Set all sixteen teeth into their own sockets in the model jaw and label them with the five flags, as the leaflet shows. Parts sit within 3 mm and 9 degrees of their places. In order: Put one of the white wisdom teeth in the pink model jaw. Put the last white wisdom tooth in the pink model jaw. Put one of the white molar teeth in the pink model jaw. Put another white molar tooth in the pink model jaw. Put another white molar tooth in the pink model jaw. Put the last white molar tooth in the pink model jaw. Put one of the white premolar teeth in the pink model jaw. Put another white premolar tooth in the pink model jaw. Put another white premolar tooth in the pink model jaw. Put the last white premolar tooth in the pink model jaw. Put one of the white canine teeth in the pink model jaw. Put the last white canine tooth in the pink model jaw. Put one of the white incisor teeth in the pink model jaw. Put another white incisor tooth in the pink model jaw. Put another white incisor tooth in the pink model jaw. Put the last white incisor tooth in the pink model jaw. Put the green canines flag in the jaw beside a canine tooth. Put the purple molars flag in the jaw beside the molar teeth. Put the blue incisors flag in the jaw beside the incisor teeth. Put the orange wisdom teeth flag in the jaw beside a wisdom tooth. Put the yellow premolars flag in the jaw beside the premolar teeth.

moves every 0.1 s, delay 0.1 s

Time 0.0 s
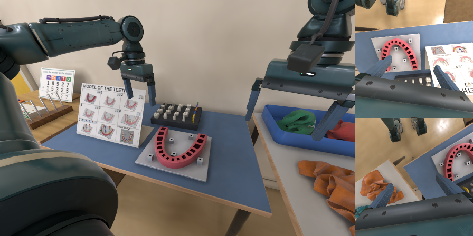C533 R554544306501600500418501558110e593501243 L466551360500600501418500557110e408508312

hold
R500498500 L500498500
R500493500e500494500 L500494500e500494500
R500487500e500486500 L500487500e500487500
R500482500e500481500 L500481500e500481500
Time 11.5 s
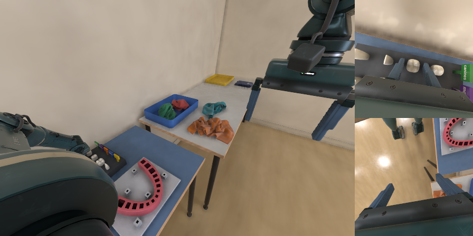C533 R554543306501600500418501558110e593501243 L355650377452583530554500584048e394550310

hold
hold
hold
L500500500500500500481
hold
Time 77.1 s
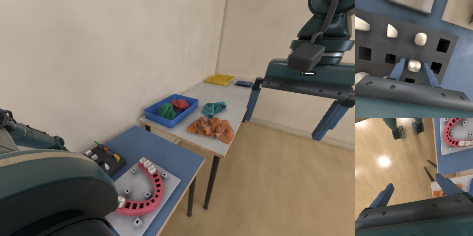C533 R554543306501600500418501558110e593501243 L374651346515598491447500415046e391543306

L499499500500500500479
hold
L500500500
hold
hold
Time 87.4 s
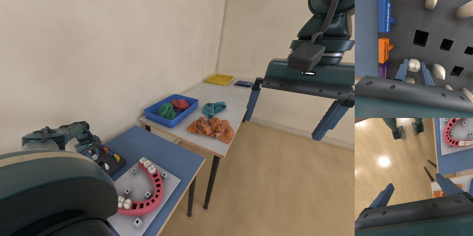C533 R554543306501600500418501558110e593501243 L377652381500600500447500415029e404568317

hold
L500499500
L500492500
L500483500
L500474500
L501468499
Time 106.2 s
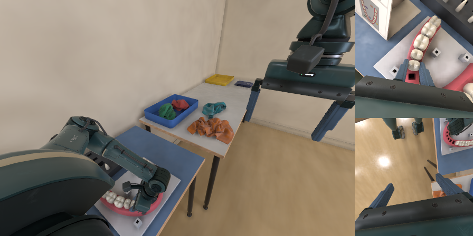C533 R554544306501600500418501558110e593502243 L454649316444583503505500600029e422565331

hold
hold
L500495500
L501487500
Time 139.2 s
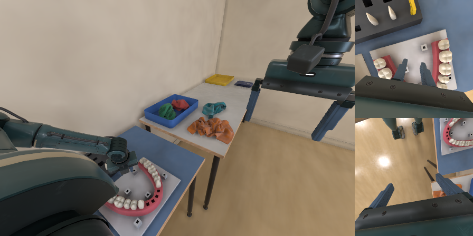C533 R554544306501600500418501558110e593502243 L436636347485595527588500547034e389542303

L445499510505491503500
L445499510504490503500
L445500511504490503500
L445500511504491503500e496494488
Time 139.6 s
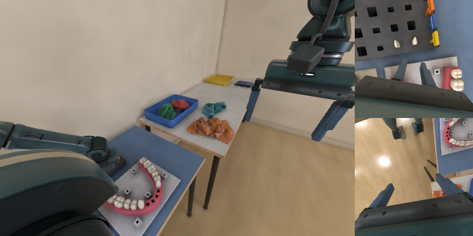C533 R554544306501600500418501558110e593502243 L412636352477593530580500559034e385535295

L445500510504491504500
L445499510504490504500
L446499510504490504500
L445499510504491504500
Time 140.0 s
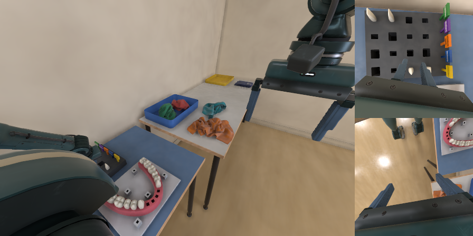C533 R554544306501600500418501558110e593502243 L388636356468589532571500571034e384533291

L445499510503491504500e500504502
L446499510503490504500e501506505
L450499509503491504500e502507508
L454499507503493504500e502507507
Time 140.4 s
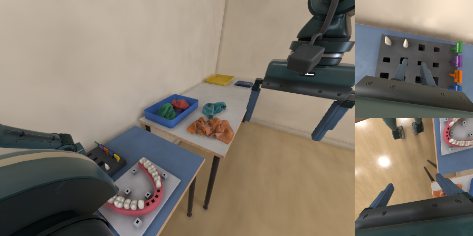C533 R554544306501600500418501558110e593502243 L363635361459586531560500580034e385534292

L466499506502495503500
L480500504
L490500502
L495500501
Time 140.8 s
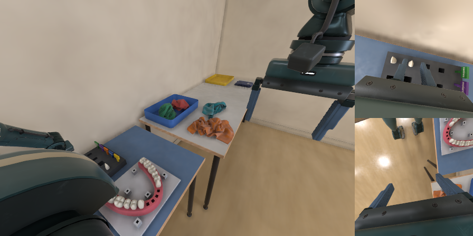C533 R554543306501600500418501558110e593501243 L348635363453583530554500584034e386536295

hold
hold
L500500500
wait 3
L500507500
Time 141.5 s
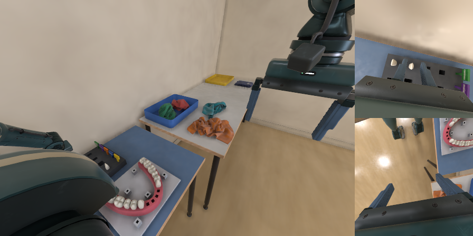C533 R554543306501600500418501558110e593501243 L347635363453583530554500584034e386536296

L500515499500499500500
L500522499
L500525500
L500522500
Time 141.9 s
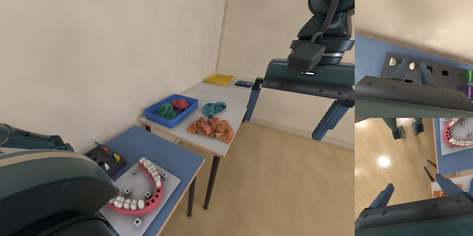C533 R554543306501600500418501558110e593501243 L347641363453583529553500585034e387539299

L500517500
L500513500
L500511500
L500506500
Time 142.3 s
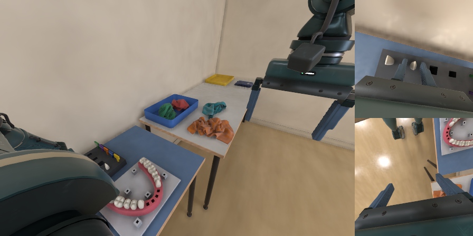C533 R554543306501600500418501558110e593501243 L347649363453583529553500585034e389544304

hold
hold
hold
L500500500500500500479
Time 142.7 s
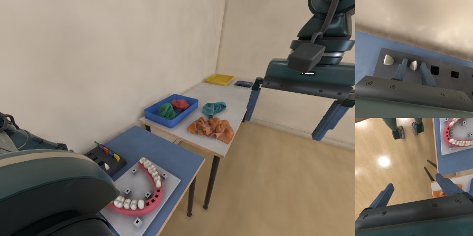C533 R554543306501600500418501558110e593501243 L347650363453583529553500585034e390545305

hold
hold
hold
L500499500
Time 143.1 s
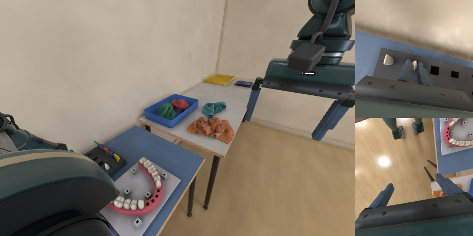C533 R554543306501600500418501558110e593501243 L347650363453583529553500585017e390545305

L500492500
L500484500
L500474500
L502467500500499500500
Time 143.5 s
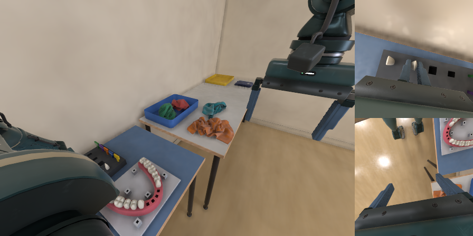C533 R554543306501600500418501558110e593501243 L347646363453583529553500585017e389543303

L506464498500496500500
L512465496500494500500e491485477
L520472494500493500500e493488480
L528481491500492500500
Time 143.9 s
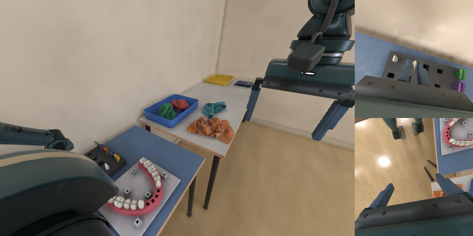C533 R554543306501600500418501558110e593501243 L351630362451583526547500588017e385535294

L537490488500491500500
L545496486500490500500
L548499484500490500500
L550501484500490500500
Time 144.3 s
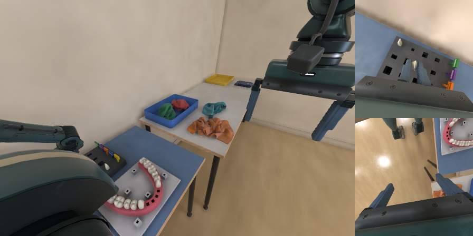C533 R554544306501600500418501558110e593502243 L368626356447583520535500594017e384532290

L550501484499489500500
L549501484499489500500e503513512
L550501484500489500500
L550501484500490500500
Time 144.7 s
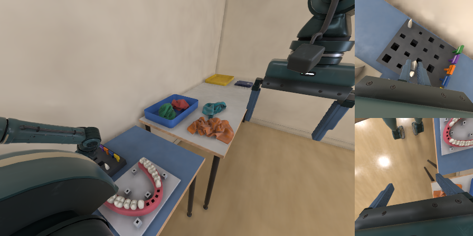C533 R554543306501600500418501558110e593501243 L390626349445583511519500598017e385534294

L550500484499490500500
L549500484499489500500
L550501484500489500500
L550501485500490500500
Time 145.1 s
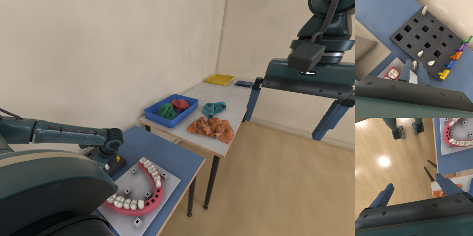C533 R554543306501600500418501558110e593501243 L412626342444583502503500600017e389541303

L550500485499490500500
L550500484500489500500
L550500484500489500500
L550500484500490500500e531520527
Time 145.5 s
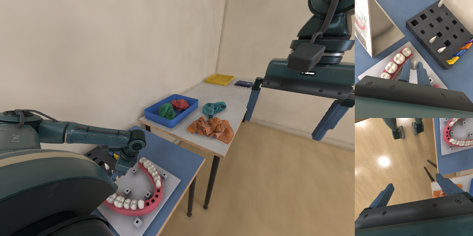C533 R554543306501600500418501558110e593501243 L434626335444583493487499599017e398551315

L550500484499490500500e534519526
L551500485500489500500e536519524
L550501484500489500500e538519521
L549500484500490500500e540510521
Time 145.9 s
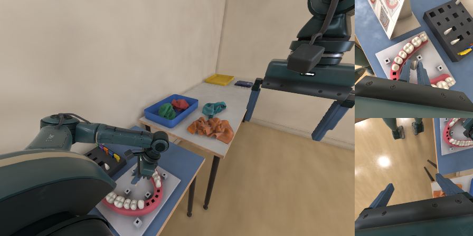C533 R554544306501600500418501558110e593502243 L457626328446583484472500596017e412560326

L543500487500492500500e536503518
L536500489500493499500e533496515
L524500493e523494510
L512500497e513496505
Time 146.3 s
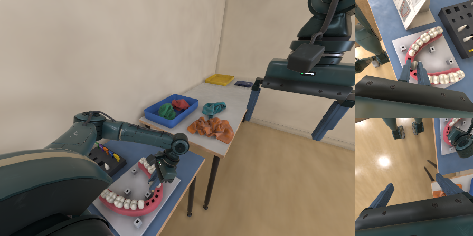C533 R554543306501600500418501558110e593501243 L474626323448583478461500592017e429562334

L505500498500499500500
L503500499
hold
hold
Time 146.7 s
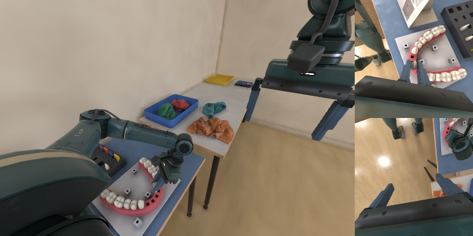C533 R554544306501600500418501558110e593501243 L477626322449583478460500592017e433562336

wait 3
L492501496
L483502492
L479503490
L481506491
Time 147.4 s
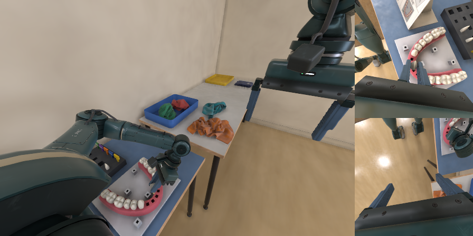C533 R554544306501600500418501558110e593502243 L473627321449583478460500592017e429561334

L487510494
L493515497
L497522499
L500527500
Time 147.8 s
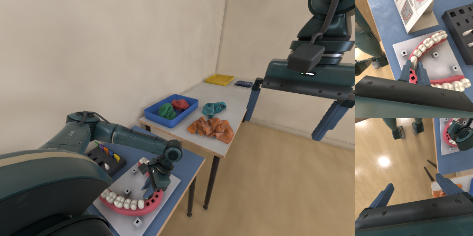C533 R554544306501600500418501558110e593502243 L467631318449583478460500592017e424562332

L501526500
L500521500
L500518500
L500516500
